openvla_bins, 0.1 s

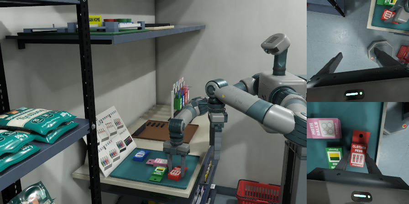R 119 368 1555, 2 96 27, 89 11 -45, 57. L 253 196 1246, 2 96 26, 6 -26 96, 128. Base. Camera 788, -2 -96 -26

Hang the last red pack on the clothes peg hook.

128 118 125 128 128 128 109 128 128 128 128 128 128 255 128 128 128
